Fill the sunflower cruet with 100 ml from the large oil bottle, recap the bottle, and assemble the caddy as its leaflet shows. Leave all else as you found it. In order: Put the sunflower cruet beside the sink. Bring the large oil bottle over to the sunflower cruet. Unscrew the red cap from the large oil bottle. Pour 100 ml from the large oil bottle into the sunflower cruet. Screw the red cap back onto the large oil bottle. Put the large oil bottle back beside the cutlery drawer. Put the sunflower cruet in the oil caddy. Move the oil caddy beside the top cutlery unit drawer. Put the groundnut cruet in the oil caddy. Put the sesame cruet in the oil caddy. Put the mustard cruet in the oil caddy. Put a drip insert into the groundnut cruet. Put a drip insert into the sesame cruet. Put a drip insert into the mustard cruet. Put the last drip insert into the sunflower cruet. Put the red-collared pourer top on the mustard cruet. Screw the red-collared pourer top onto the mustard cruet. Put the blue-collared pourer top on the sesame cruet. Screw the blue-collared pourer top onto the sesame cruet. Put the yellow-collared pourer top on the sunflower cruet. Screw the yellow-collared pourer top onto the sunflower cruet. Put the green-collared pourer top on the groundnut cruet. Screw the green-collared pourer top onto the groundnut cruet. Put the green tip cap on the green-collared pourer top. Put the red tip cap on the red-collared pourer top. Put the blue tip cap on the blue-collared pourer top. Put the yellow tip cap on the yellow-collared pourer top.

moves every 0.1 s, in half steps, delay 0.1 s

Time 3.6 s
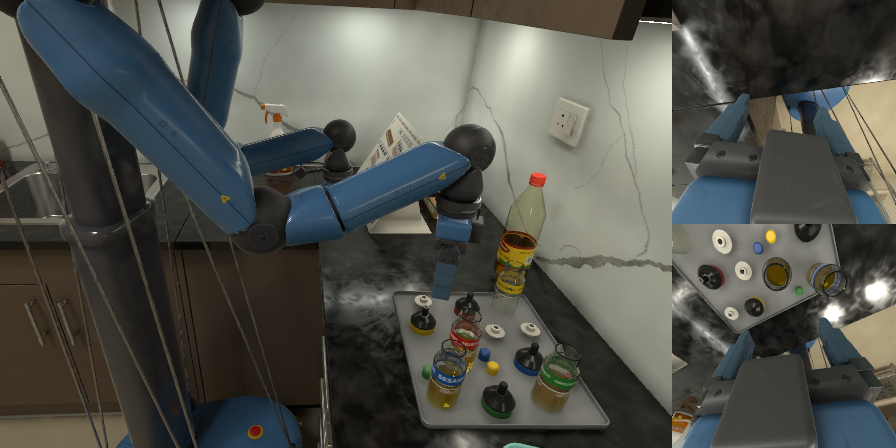C529 R548606397500600500473500404094e474571380 L503627475500600500473500404094e424582471

hold
L516498493
L541496482498500498500
L566492471499500494500
L583490465498500491500
L594490461496500489500
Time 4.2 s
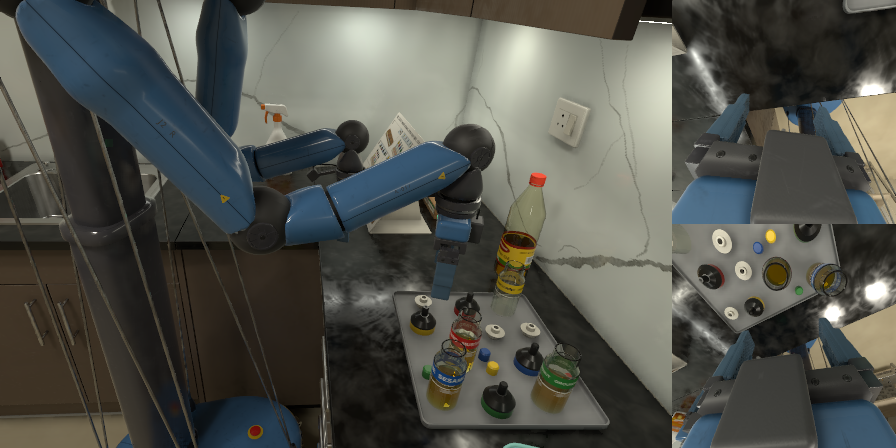C529 R548606397500600500473500404094e474571380 L516625470504600499473500404094e436585473

L597490460495500487500
L595488459495500485500
L595488459496500483500
L597488460496500483500
L597488460496498483497
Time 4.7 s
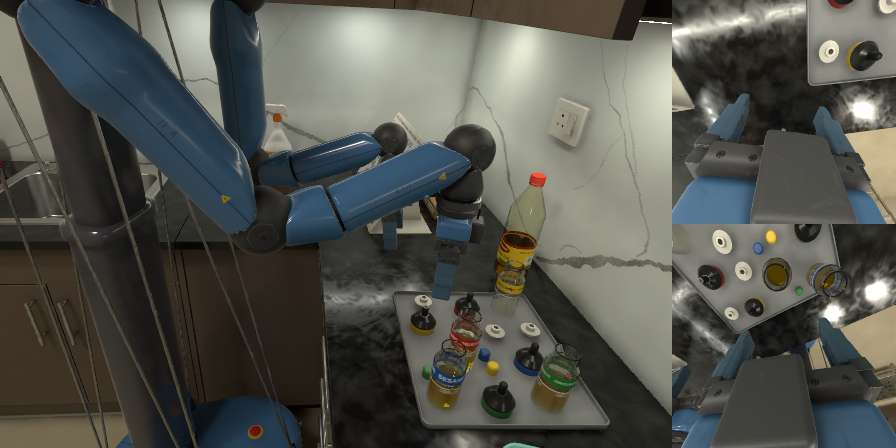C529 R548606397500600500473500404094e474571380 L541623459516599496473500404094e453587473

L597488460494498480500
L597488460494500480500
L597488460496500483500
L597488460496500483500
L597488460496500483500
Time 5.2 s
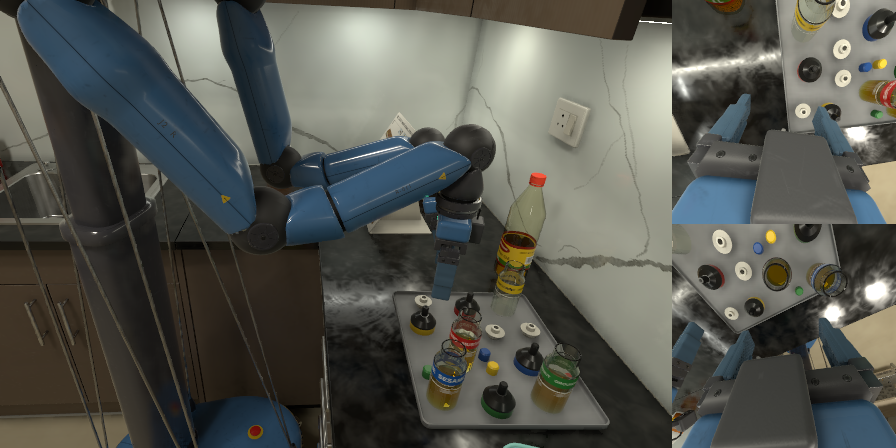C529 R548606397500600500473500404094e474571380 L571620446534594491474500403091e475584468

L596488462496500483500
L592488463495500485500
L586490463497500487500
L576492470497500487500
L560496476498500491500
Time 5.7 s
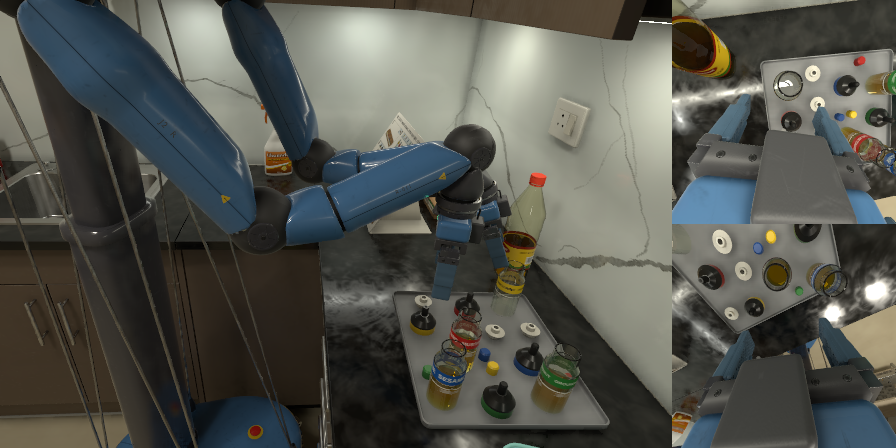C529 R548606397500600500473500404094e474571380 L594617437545589488474500403091e489579463

L540504484499500494500
L522510493499500496500
L509512498
L502508498
L502504498
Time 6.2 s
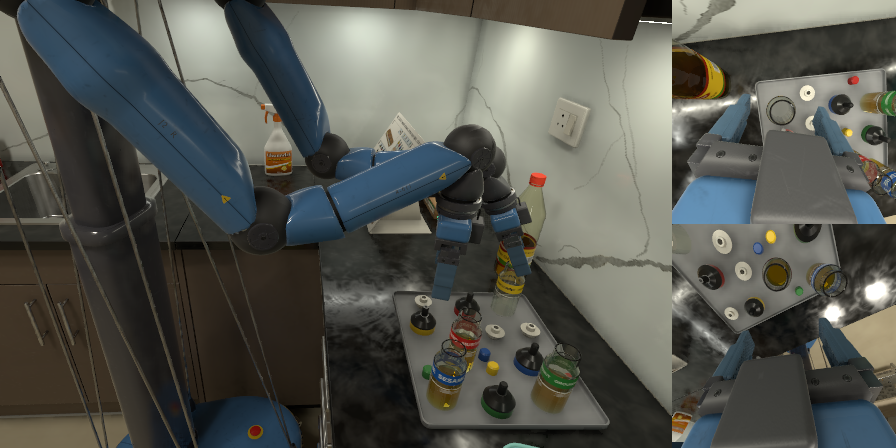C529 R548606397500600500473500404094e474571380 L602619433548587487474500403091e497575461

hold
L500502500
hold
hold
L500502500
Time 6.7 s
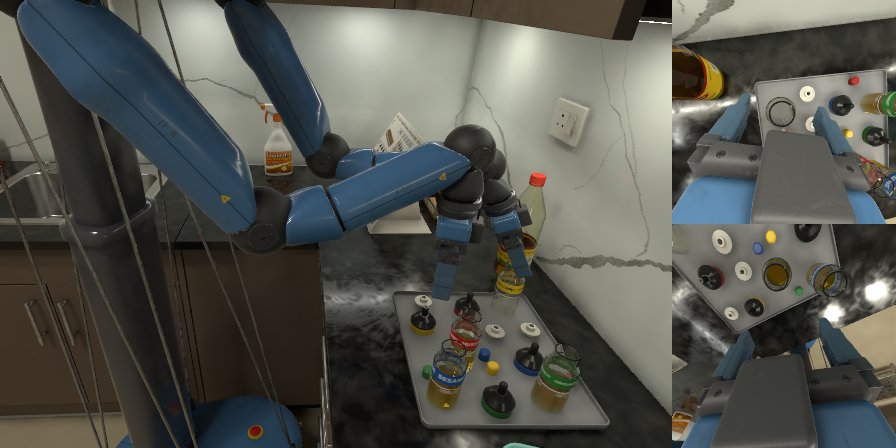C529 R548606397500600500473500404094e474571380 L602620433548587487474500403091e497575461

L498520502
L498540502
L498548500
L500546500
L500540500
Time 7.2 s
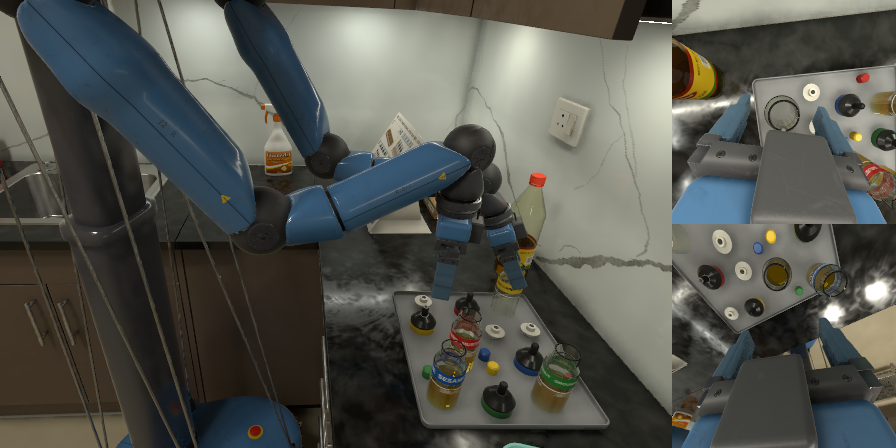C529 R548606397500600500473500404094e474571380 L602629433548587487474500403091e496575461

L500532500
L498524500
L498518500
L498510500
L500502500
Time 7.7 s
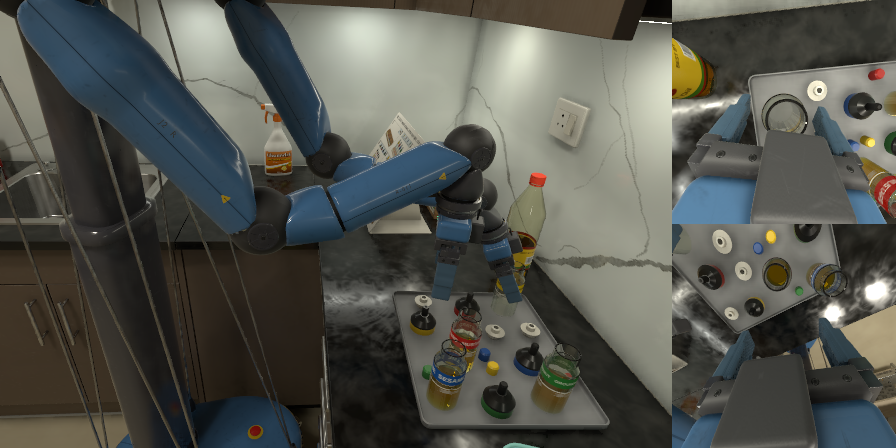C529 R548606397500600500473500404094e474571380 L602636433548587487474500403091e497574461

L500500500
L500500500500500500460
L500500500500500500460
L500498500498500500460
hold
L498500502500500500460
L498500502500500500473
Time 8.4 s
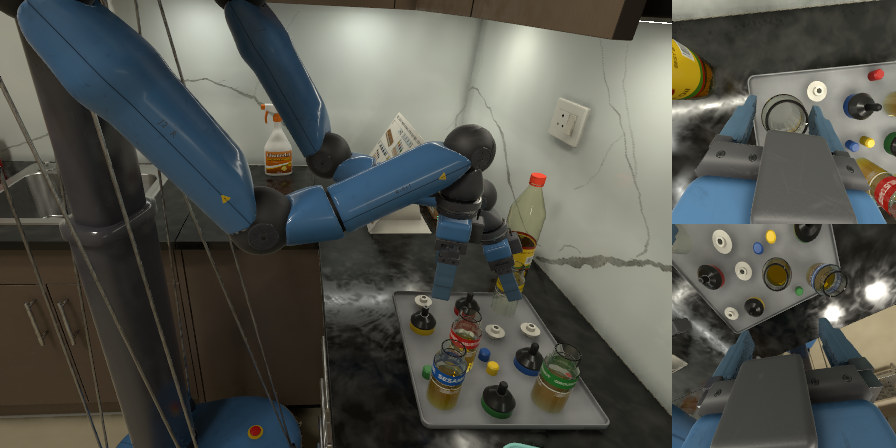C529 R548606397500600500473500404094e474571380 L602636433548587487474499403060e497574461

hold
hold
hold
L500500500500500500493
L500500500500500500504
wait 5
R483498476497504495500 L500474500
R464498447494510489500 L496446499500502500500
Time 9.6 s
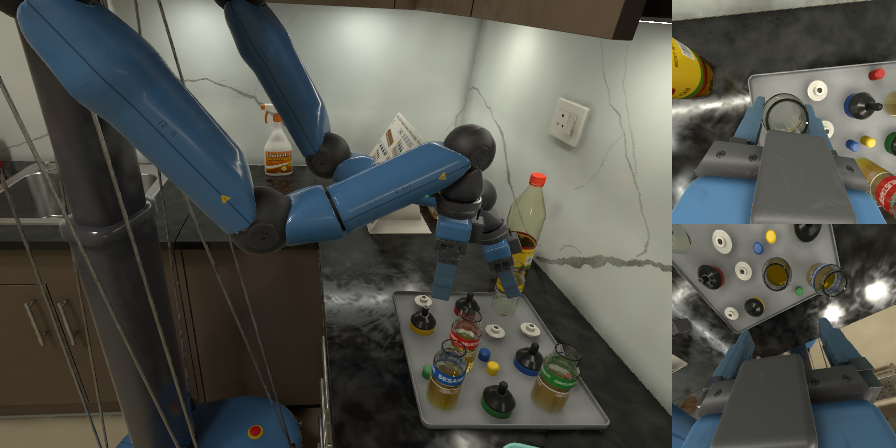C529 R548606396501600500473500404094e474571380 L602636433548587487474499403053e497574461

R450498428491516484500 L478430497500506498500
R443496416487520483500 L455428498502510500500
R438496409483526482500 L433444498502514500500
R438496409481528482500 L416464498500518500500
R440496409478530481500 L408480500500518500500
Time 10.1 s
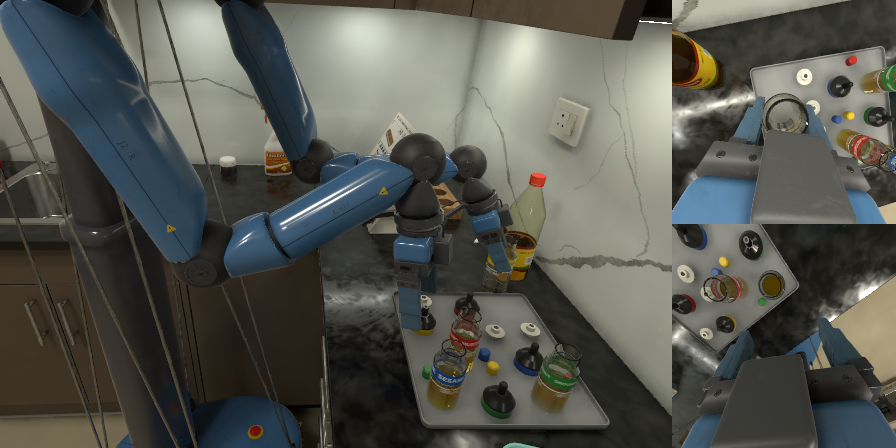C529 R533605374515598487455495411094e455581373 L590620433547587483466500406053e488579463

R440496407476534480500 L408486500500518500500
R439496405474536480500 L412490499500516500500
R437494402470538479500 L420492499500514500500
R435494402467540481500 L433494500500512500500
R435494404467542483500 L445494498500508500500
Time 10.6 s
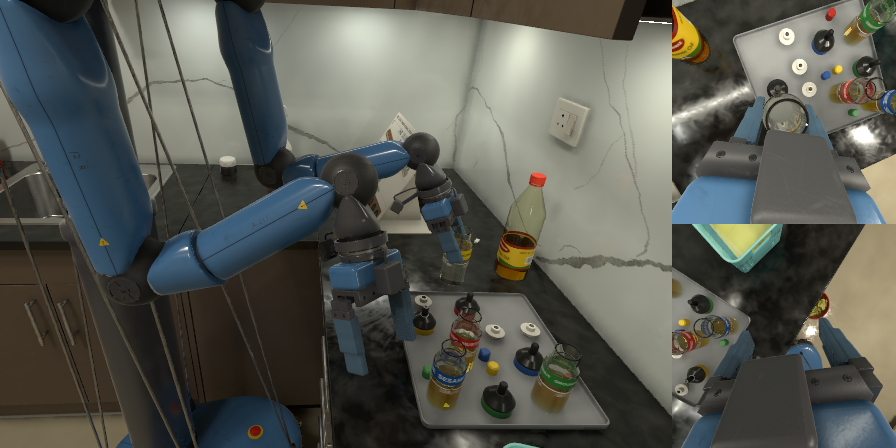C529 R516604348524587457426488433094e432587369 L567616433544586476452500412053e468585468

R435492404467542483500 L457496499
R435492404465540484500 L469496501500502502500
R433492403462540486500 L484498500
R433490405462540488500
R432490407463536490500
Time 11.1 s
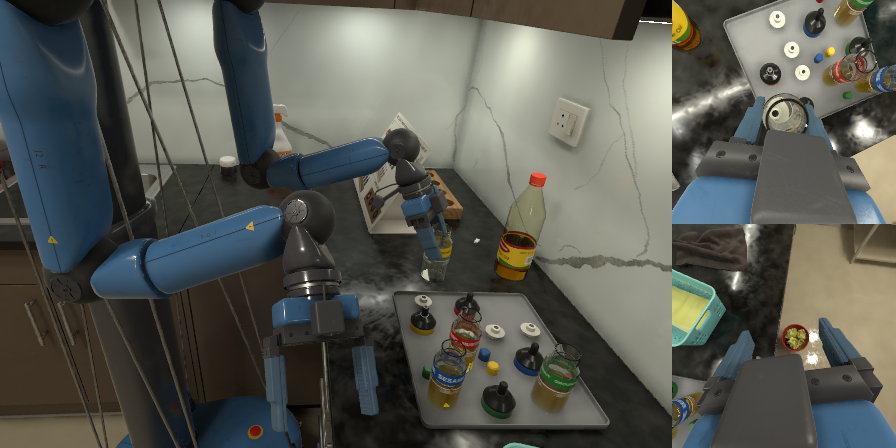C529 R497602321513565425405485472094e414586369 L558615433543587475449500414053e459587470

R430492409465534492500
R430492409469532493500
R431492411470528496500
R431492411472524496500
R431492411474520496500
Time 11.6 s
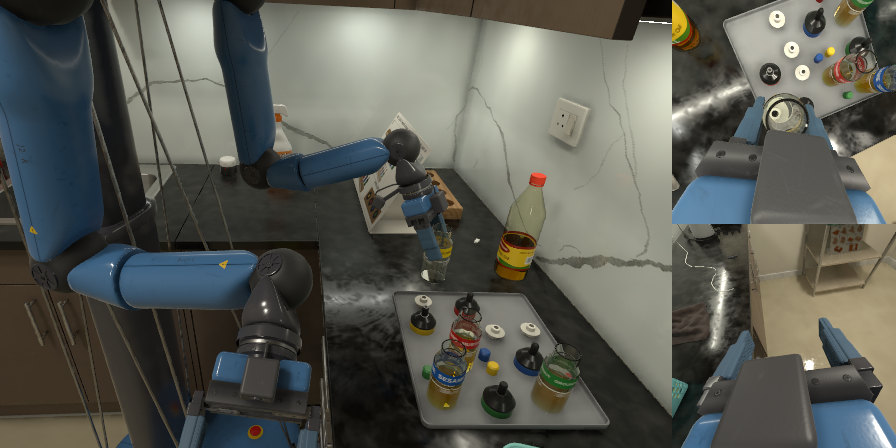C529 R478599296491539408401489505094e408585373 L558615433543587475449500414053e460587470

R433494412478518497500
R433496414482516496500
R435496414487512495500
R435496414491510496500
R436498416493508494500
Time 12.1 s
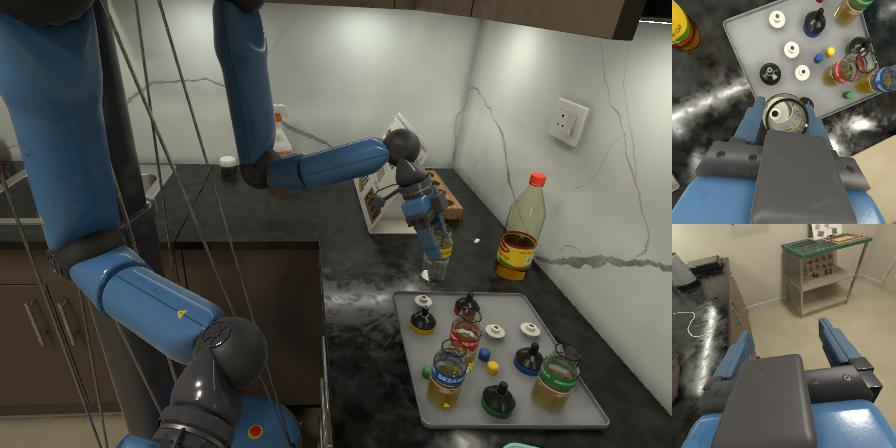C529 R457598269477523406403495523094e412586379 L558615433543587475449500414053e460587470

R442498420495506493500
R451500432499504496500
R461500444501504496500
R470500459
R478500469502500498500
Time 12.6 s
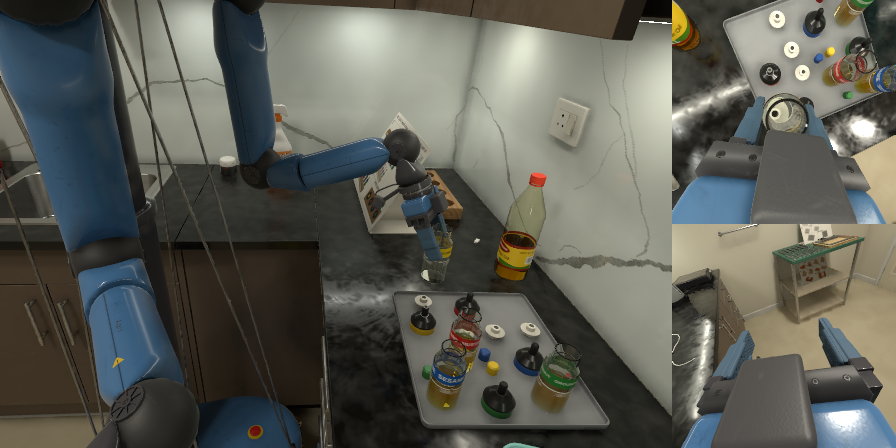C529 R445597253474523406404500527094e418586377 L558615433543587475449500414053e460587470

R487500483
hold
hold
hold
B500499503
B499495513
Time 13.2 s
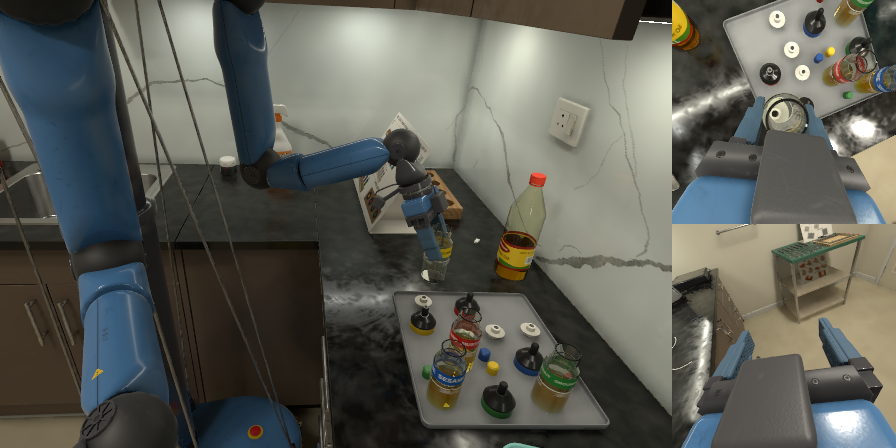C529 R443597250474524406404500526094e420587375 L558615433543587475449500414053e460587470

R500500498 B499490526
B499486538
B498482550
B497478559
L498498499 B498475566
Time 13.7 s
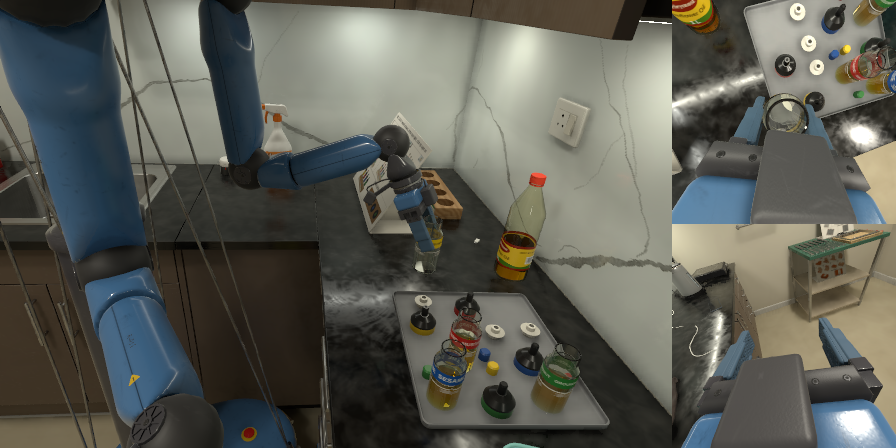C529 R465597248488524404401500512094e426587368 L553615446546587481462500408053e449587468

B498473571
B498473573
B498474572
B498475567
B498477561
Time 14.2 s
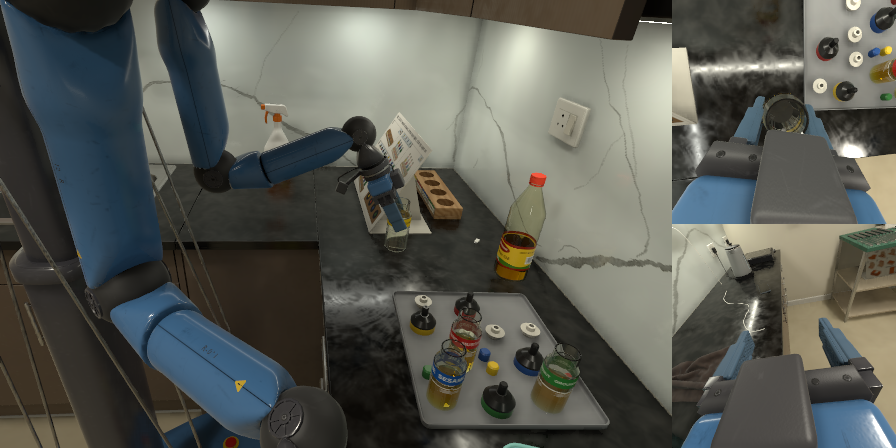C529 R503597252512524404401500488094e435587359 L540615465549587493486500401053e435587463

B498480553
B498484543
R499498501 B499489530
B500494517
B500499508
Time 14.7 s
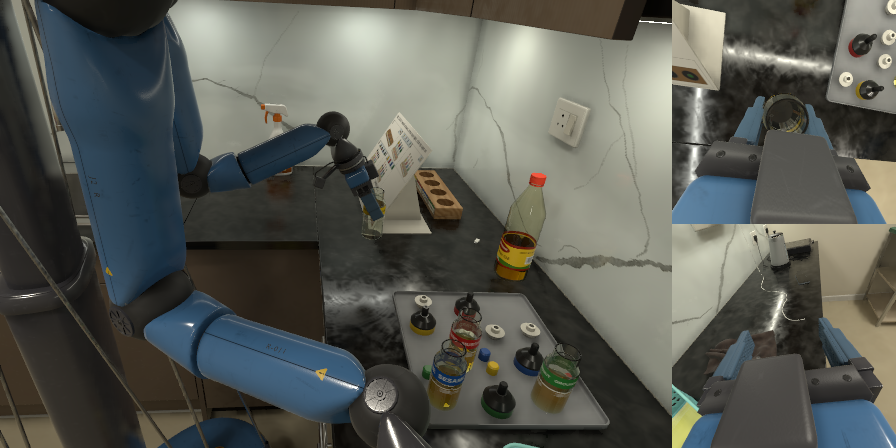C529 R531597261529524408405500470094e444587354 L528615477550587502504500400053e425587455

B499503511
B497505522
B496507535
B495510547
B495512557
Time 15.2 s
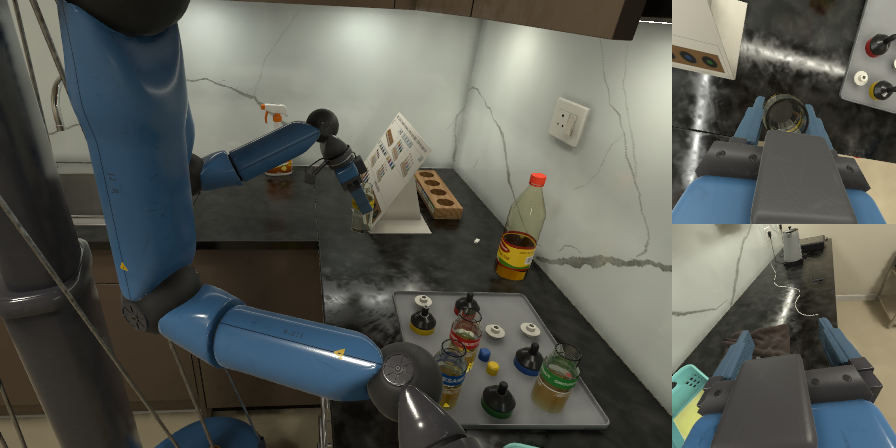C529 R540598271537524410407500462094e446587357 L520615487549587506512500401053e419587457

B494513564
B493514569
B492515573
B493515574
B493514571
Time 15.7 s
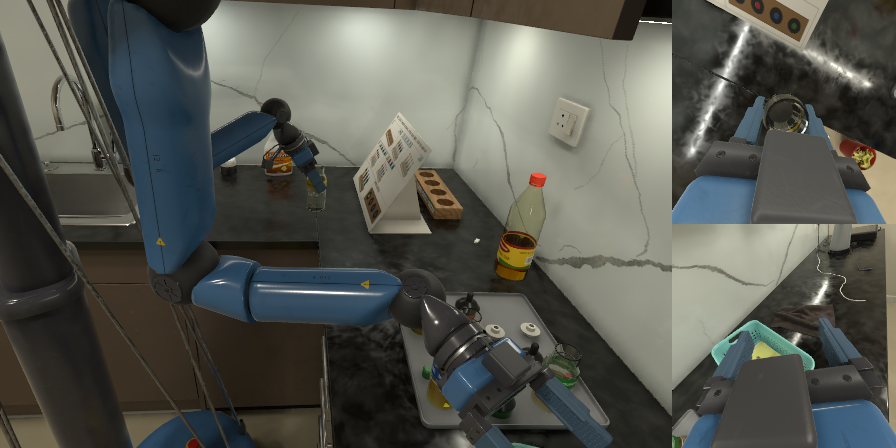C529 R561597313558524422420500440094e448587372 L487615517546587518537500407053e397587462

B493514566
B494513560
B495510552
B496508541
B497506529
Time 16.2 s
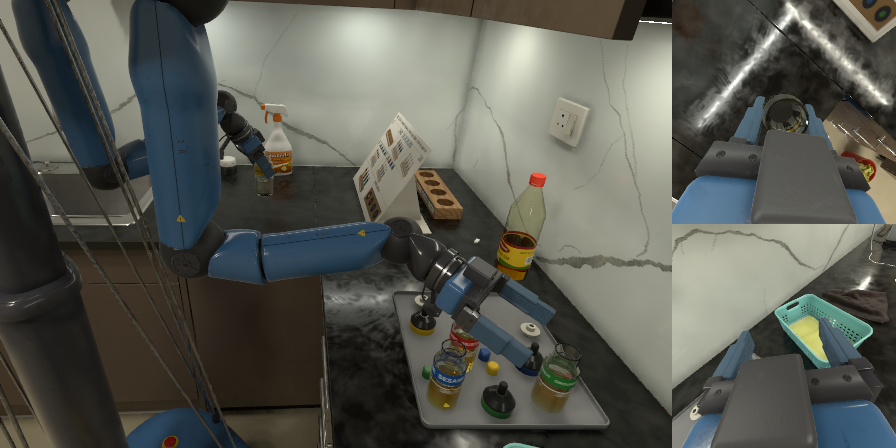C529 R570597356575524439437500423094e447587386 L449615536541587529558500419053e375587461

B499503516
B500501508
B502499511
B505499523
B508498536
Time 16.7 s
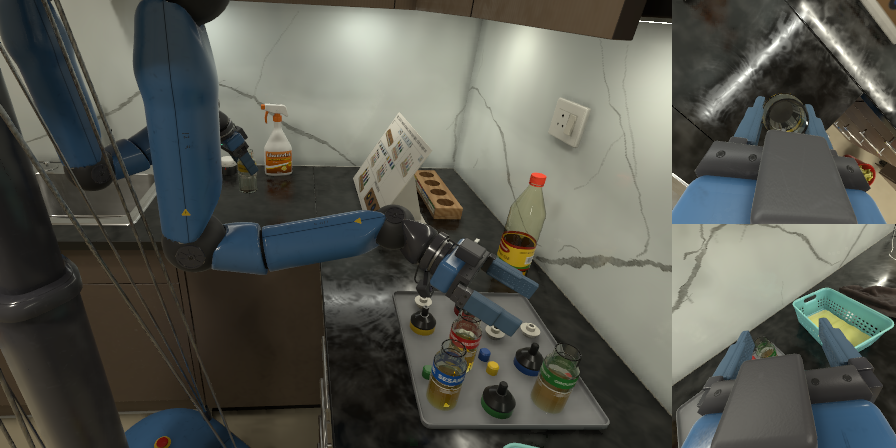C529 R572597369579524444443500418094e446587390 L438615539538587532564500423053e370587460

B511498547
B513498557
B514498565
B514497570
B515497573
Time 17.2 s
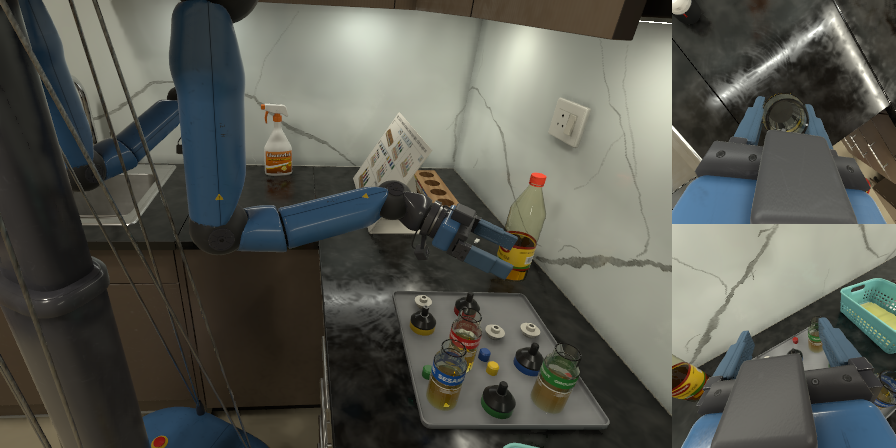C529 R580597408589524461459500409094e453587405 L416615550531587538578500437053e364587458

B515498573
B515498570
B514497565
B512497558
B510498549
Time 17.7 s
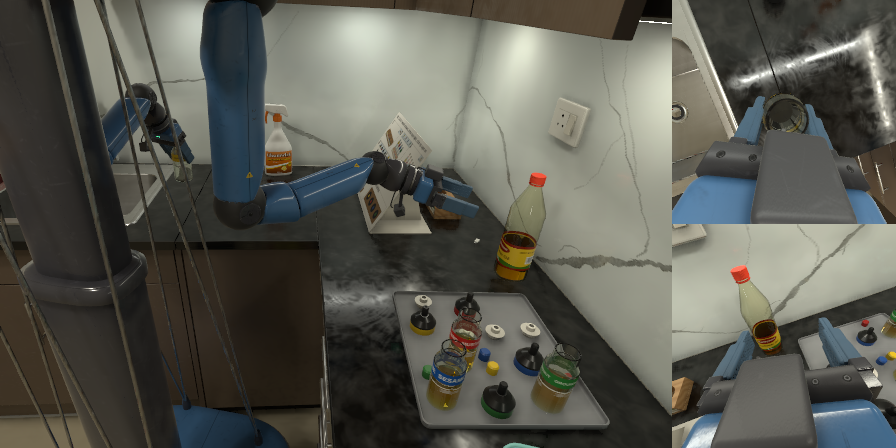C529 R578597469596524488488500401094e457587429 L379615556519587546593500462053e356587452

B508499538
B506499526
B503499512
hold
hold
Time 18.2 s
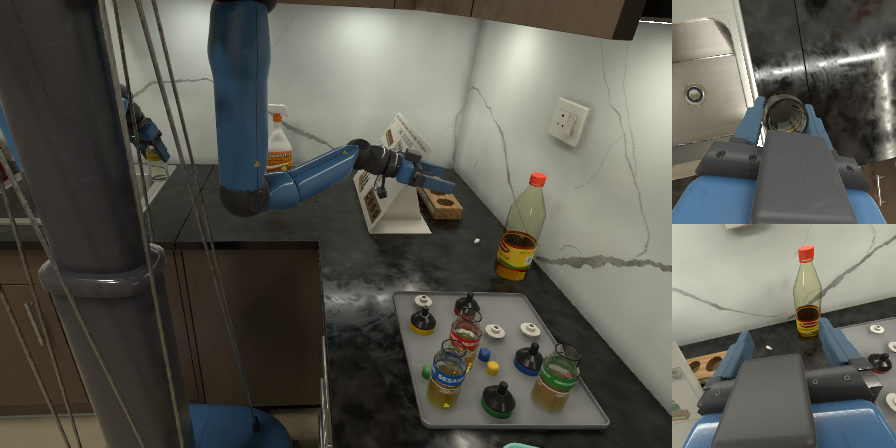C529 R572597489597524498498500400094e457587436 L366615555514587548596500472053e355587450

hold
hold
hold
hold
hold
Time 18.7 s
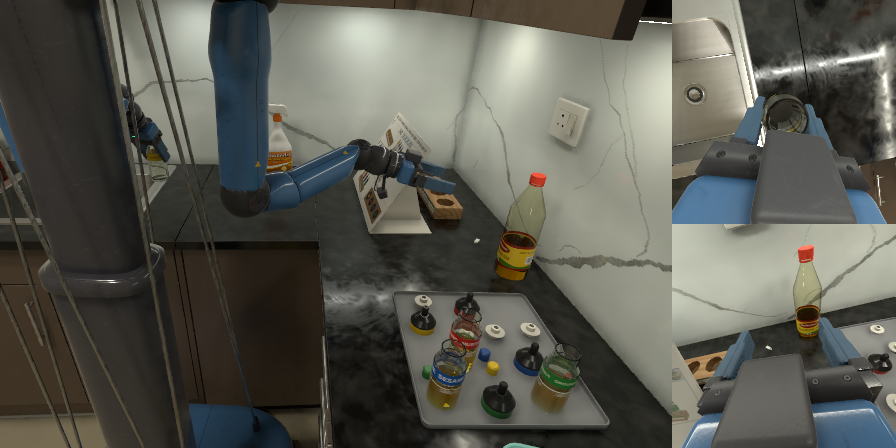C529 R573597489597524498498500400094e457587436 L366615555514587548596500472053e355587450

hold
hold
hold
hold
L508516493500498500500
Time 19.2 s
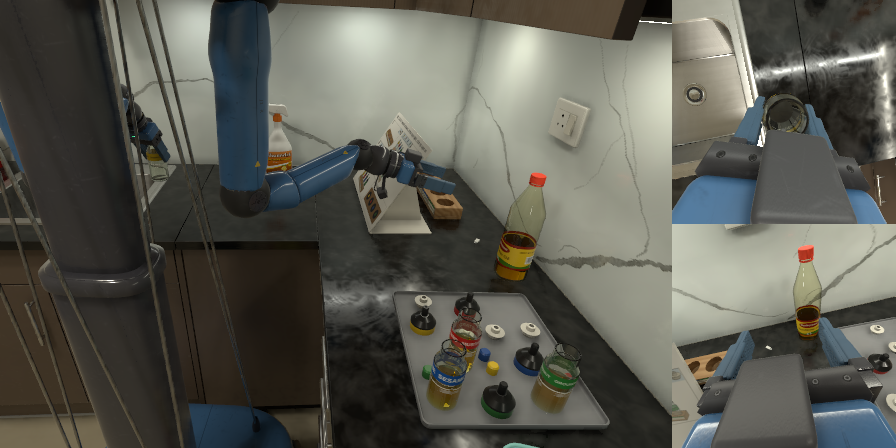C529 R573597489597524498498500400094e457587436 L366615555514587548596500472053e355587450

L518534487500496500500
L524546483500494500500
L528552480501494498500
L525552481501494498500
L522544484500494500500
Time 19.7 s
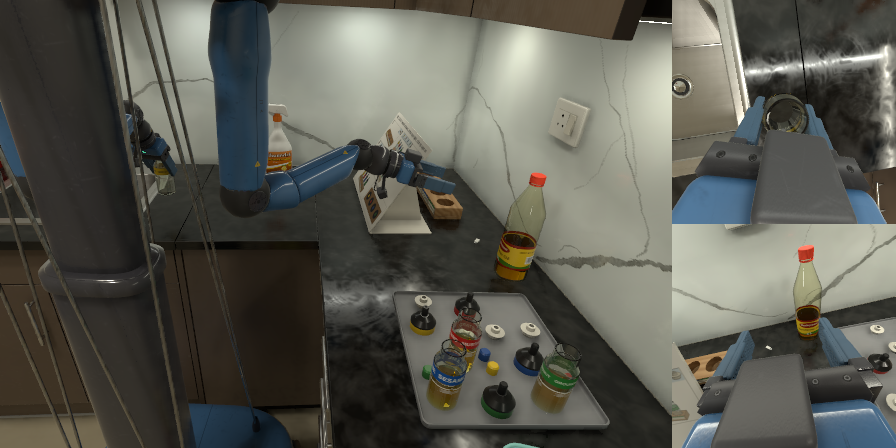C529 R573597489597524498498500400094e457587436 L372627551512587548597500477053e355587445

L517536488500496500500
L511530492
L504524496500498500500
L502518496
L501514498
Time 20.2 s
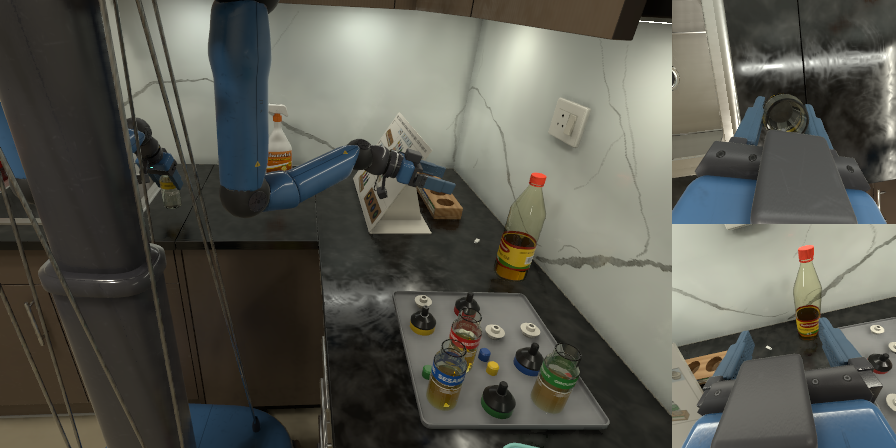C529 R573597489597524498498500400094e457587436 L375636549510587549598500480053e354587442

L500512500
L500506500
hold
hold
L501504498498500499522
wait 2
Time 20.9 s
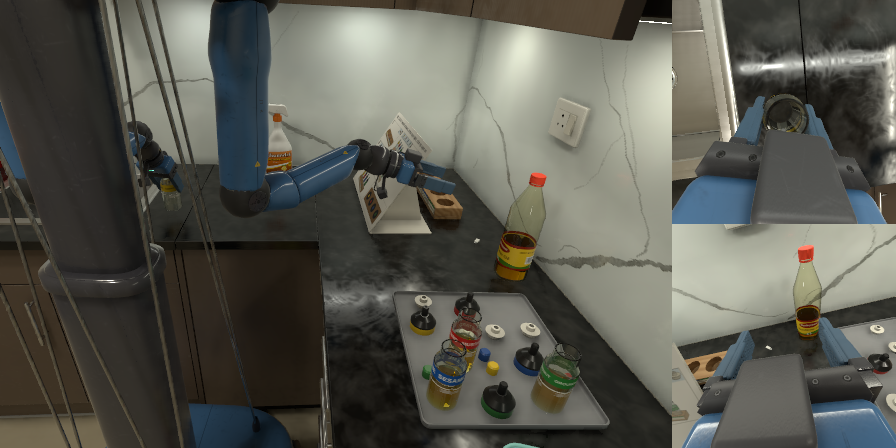C529 R573597489597524498498500400094e457587436 L375637549510587549598500480053e354587442

hold
L500502500500500500500
hold
R504502497 L500494500
R516516490 L500470500
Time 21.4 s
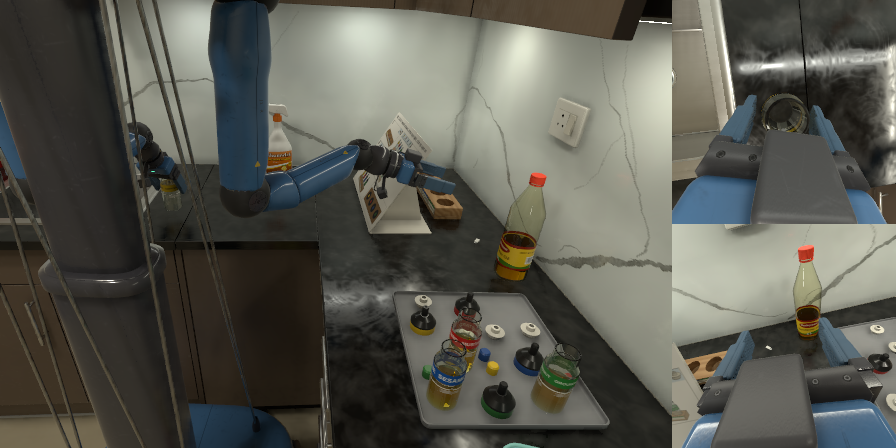C529 R573597489597524498498500400094e457587436 L375638549510587549598500480075e354587442

R534534481 L502442501500504500500
R549546473 L511422501504524504500
R558556469 L522414505508548511500
R562562466 L532420507512566515500
R564562465 L538430510519578516493
